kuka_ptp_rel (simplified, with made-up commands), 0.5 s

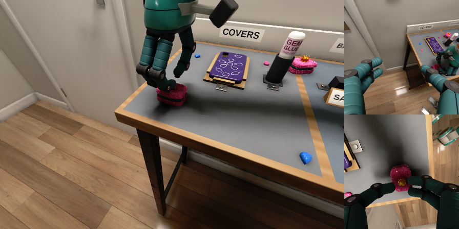R joints 84 36 -74 97 -98 85 117, 429 -33 42, 0 1 -100, -77 63 0, 21, tips 0 -20 129, 12 18 131, -12 18 131. L joints 54 75 -28 114 -90 57 -88, 518 195 249, 52 -56 -64, -73 -68 1, 75, tips 0 46 146, 12 -45 147, -12 -45 147. Torso joints 484. Base. Head -6 45. Camera 189 -8 193, 71 -7 -70, -10 -99 0

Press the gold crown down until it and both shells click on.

R: PTP_REL {A1 0.21, A2 -0.01, A3 0.09, A4 0.02, A5 -0.05, A6 0.11, A7 0.09}
R: GRIP(3.3)
R: SET_thumb({thumb_x 0.0, thumb_y 5.7, thumb_z 0.1})
R: SET_index({index_x 0.0, index_y -7.9, index_z 0.0})
R: SET_middle({middle_x 0.0, middle_y -7.6, middle_z 0.1})
L: GRIP(75.1)
